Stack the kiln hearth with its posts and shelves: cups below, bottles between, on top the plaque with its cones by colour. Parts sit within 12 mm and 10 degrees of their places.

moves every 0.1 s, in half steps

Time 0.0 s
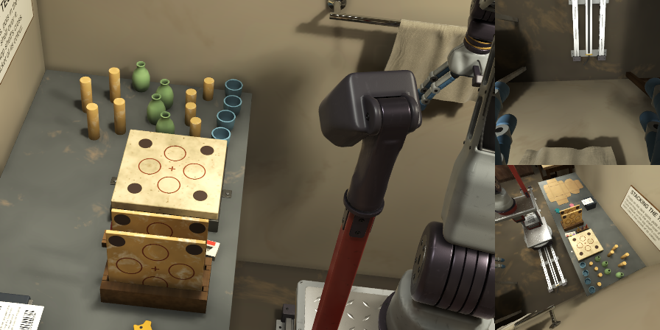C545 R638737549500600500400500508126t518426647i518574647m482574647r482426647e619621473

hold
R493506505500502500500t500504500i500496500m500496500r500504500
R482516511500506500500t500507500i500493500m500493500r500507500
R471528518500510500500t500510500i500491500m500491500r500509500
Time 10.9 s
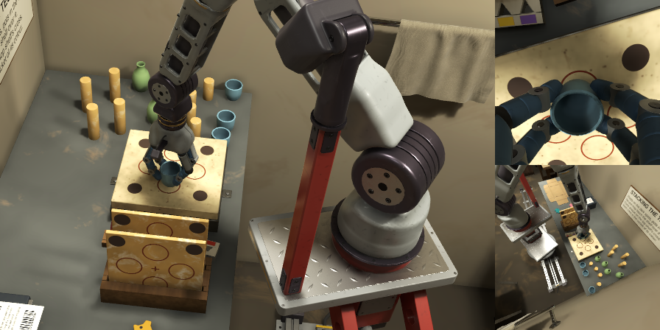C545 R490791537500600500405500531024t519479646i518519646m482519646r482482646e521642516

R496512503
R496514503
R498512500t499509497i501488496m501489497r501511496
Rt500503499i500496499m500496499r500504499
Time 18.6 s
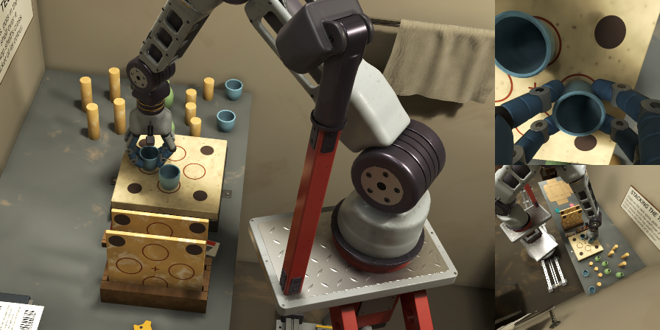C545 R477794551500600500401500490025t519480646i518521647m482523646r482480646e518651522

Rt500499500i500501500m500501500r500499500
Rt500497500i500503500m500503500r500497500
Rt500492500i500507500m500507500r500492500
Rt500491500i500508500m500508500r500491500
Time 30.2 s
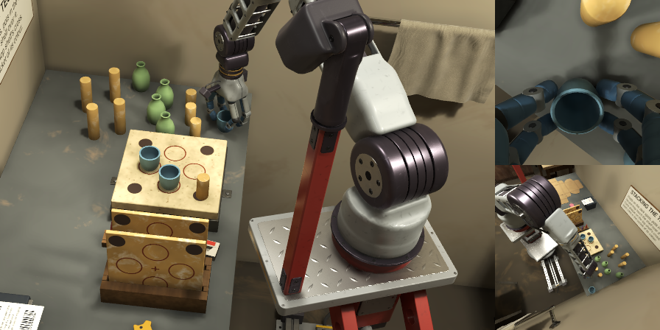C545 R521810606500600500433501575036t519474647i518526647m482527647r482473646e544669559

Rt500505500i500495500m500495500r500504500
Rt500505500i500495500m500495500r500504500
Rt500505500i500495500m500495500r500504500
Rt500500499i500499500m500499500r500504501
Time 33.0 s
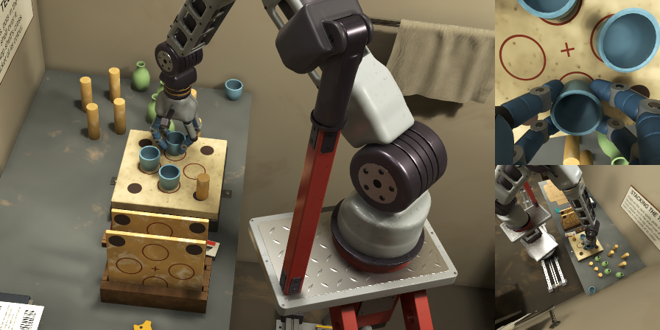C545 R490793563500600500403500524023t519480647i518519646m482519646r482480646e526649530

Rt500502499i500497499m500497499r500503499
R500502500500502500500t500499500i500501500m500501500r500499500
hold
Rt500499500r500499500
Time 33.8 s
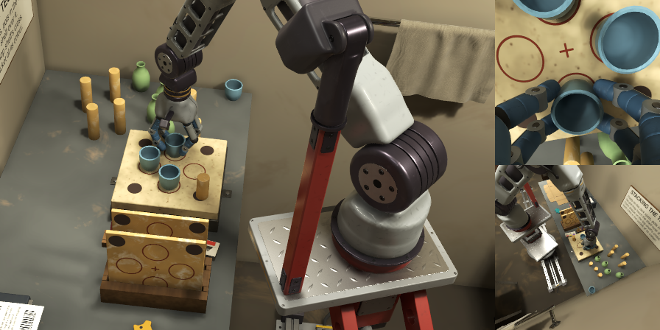C545 R490794563500600500403500525030t519476647i518523647m482523647r482477646e525649531

hold
Rt499498500r500497500
R500490500
R500474500
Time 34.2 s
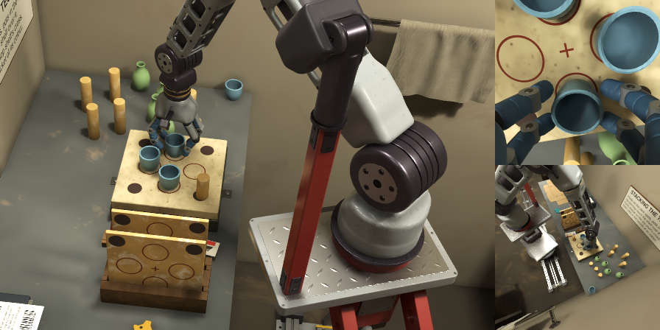C545 R490793563500600500403500525044t518470647i518530647m482530647r482470647e526649530

R503456506502500500500
R507448517
R520456541504496499500
R531474570506494499500
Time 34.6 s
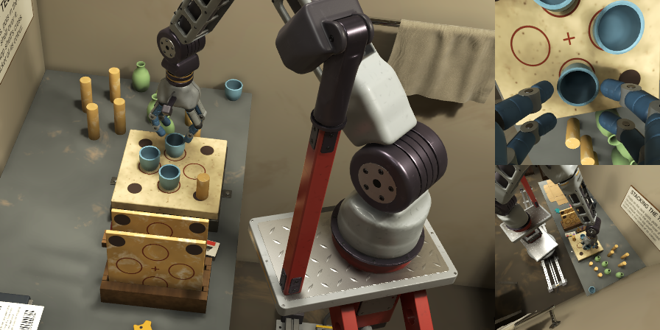C545 R492784567500600502403499524044t518470647i518530647m482530647r482470647e530643529

R541496588509494496500t500497500i500503500m500504500r500497500
R544512596509494496500i500504500
R546522595510492498500t500497500r500497500
R546526597510492498500
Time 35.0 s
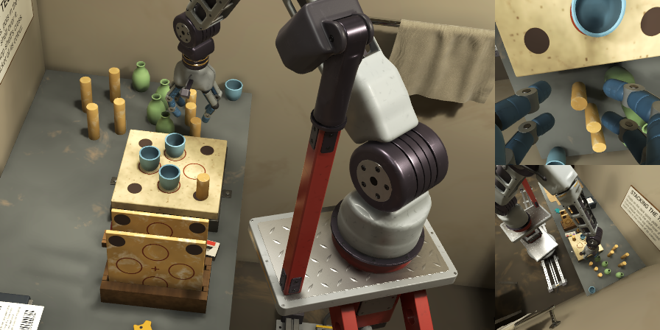C545 R501785586501600507402500519050t518467647i518533647m482533647r482467647e535647537

R546526597512494498500
R546526597512494498500
R546526595510492498500
R544526596510492498500
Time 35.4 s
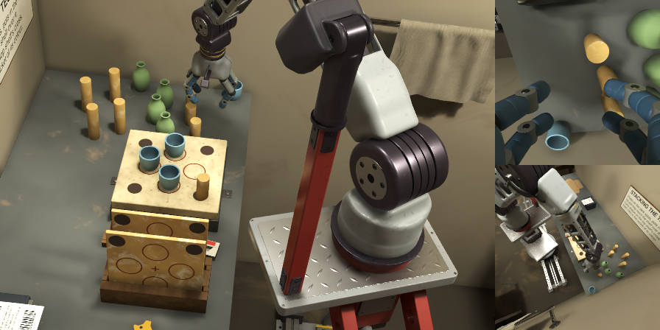C545 R509790604502599514401500515051t518466647i518534647m482534647r482467647e540654547

R546528597512494498500
R546526597512494498500
R544528594510494498500
R541528588510494498500
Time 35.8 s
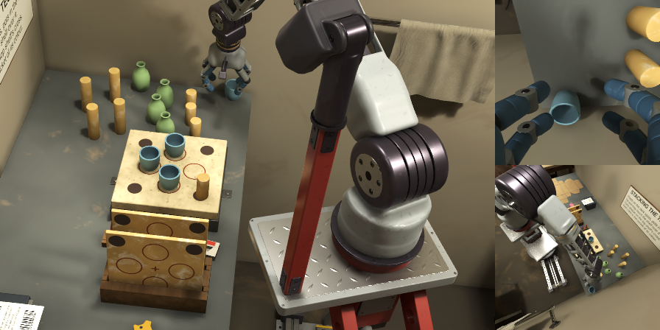C545 R520796626502598521400500509051t518466647i518534647m482534647r482467647e546664557

R536528573510494498500
R526524552
R513516528504498499500
hold
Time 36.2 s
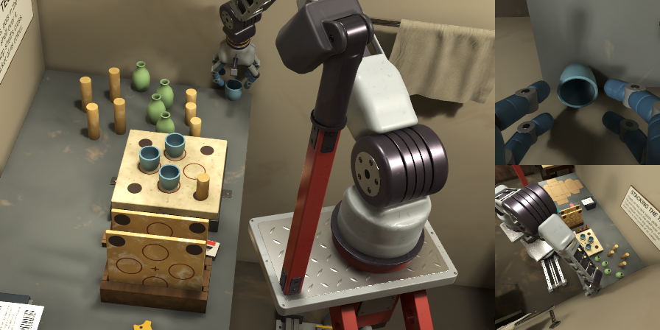C545 R525800637502597525400501507051t518466647i518534647m482534647r482467647e549671562

R500500502
hold
hold
R500512500500500502500
R500528502t500501500i500499500m500499500
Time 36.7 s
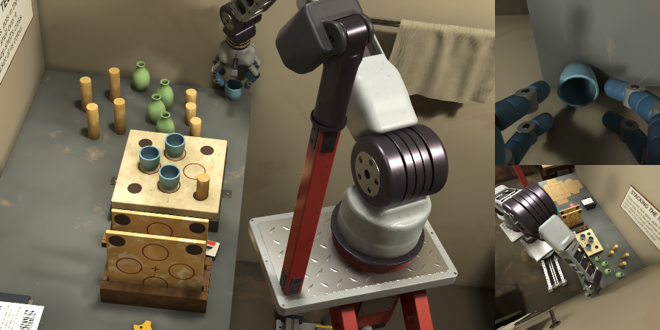C545 R525801638502597526400500506051t518466647i518534647m482534647r482467647e549672562

R500542502t500504500i500496500m500496500r500504500
R498544500t500505500i500495500m500495500r500505500
R500534500t500506500i500495500m500495500r500505500
R500518500t500506500i500494500m500495500r500505500
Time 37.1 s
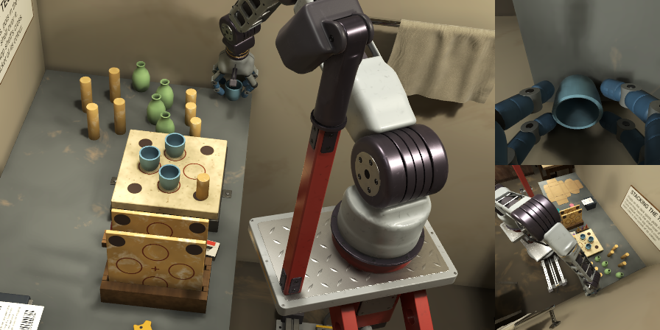C545 R525810638502597526400500506042t518471647i518530647m482529647r482471647e549678564

R500504500500500502500t500506500i500494500m500494500r500505500
Rt500506500i500494500m500494500r500505500
Rt500506500i500494500m500494500r500505500
Rt500506500i500494500m500494500r500505500
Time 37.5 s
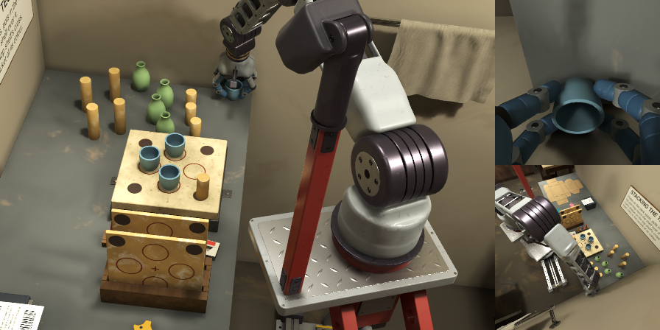C545 R525810638501597526400499506029t518478647i518523647m482524647r482476647e549678565

Rt500501500i500494500m500499500r500505500
Rt500503498i500496498m500495498r500503499
Rt500508497i500490496m500489496r500509497
R500492500t500513496i500485494m500483494r500515495
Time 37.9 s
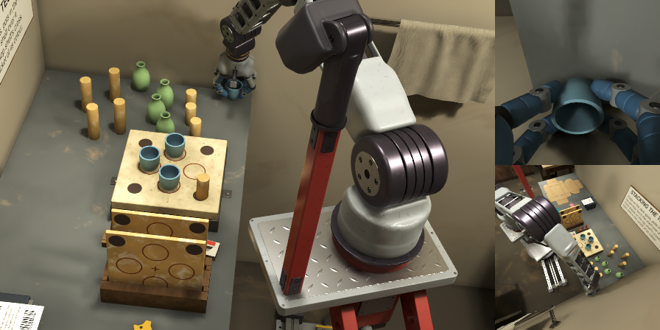C545 R525810638501597526400499506024t518480647i518520646m482521646r482478647e549678565

R500480498t500513496i500483494m500483494r500517494
R495470483
R488468459
R483466432500502498500
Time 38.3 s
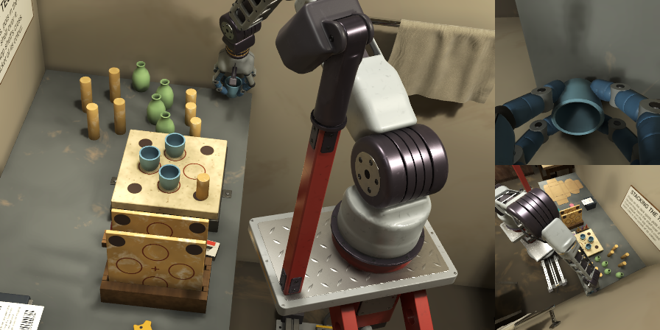C545 R524806636501597526400499506022t519482646i518520646m482520646r482479646e548672562

R478464413498504498500
R474466401498506500500
R475468397
R475470395500504500500
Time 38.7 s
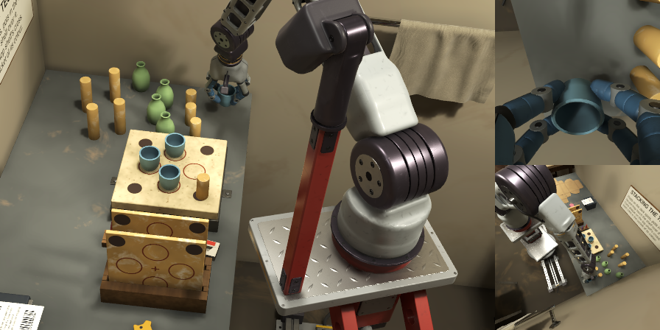C545 R520799618502597526400499509022t519482646i518520646m482520646r482480646e544659553

R475470397500504498500
R473470397498506498500
R475470397
R475470397498504500500
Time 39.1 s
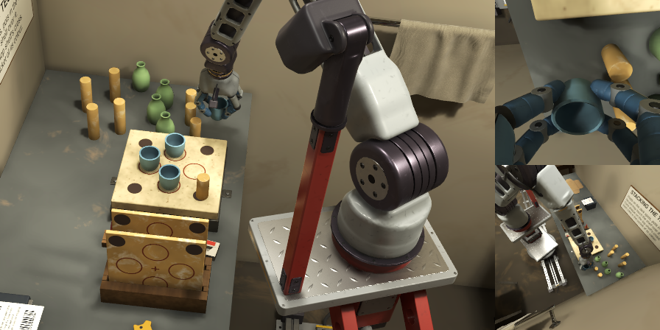C545 R515793597503597525401500512022t519482646i518520646m482520646r482480646e538648541

R475470397500504500500
R473470397500506500500
R473472395
R475476395498504500500
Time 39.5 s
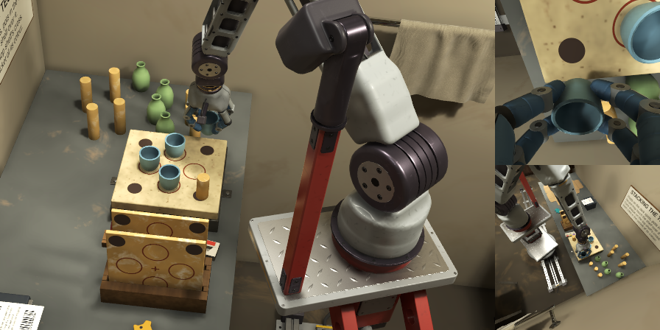C545 R509786573504597526401500515022t519482646i518520646m482520646r482480646e534640528

R475480395498504500500
R476494405498506500500
R481514418
R488532443
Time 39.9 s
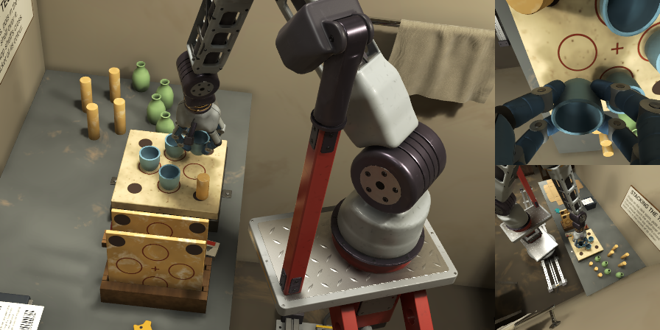C545 R504784556504597525402500518022t519482646i518520646m482520646r482480646e529636517

R494538467
R497530486
R499514496
R500504500
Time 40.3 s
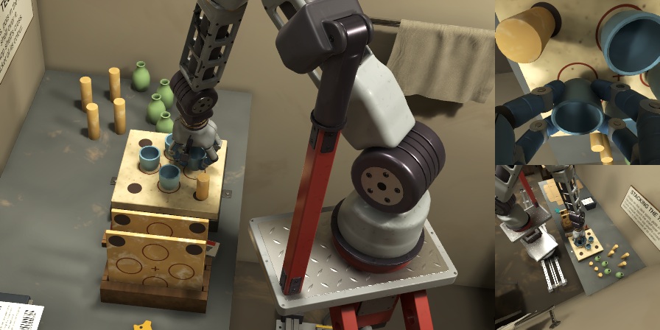C545 R503790549505597525402500518022t519482646i518520646m482520646r482480646e524640517

hold
hold
R500504500
R498514500
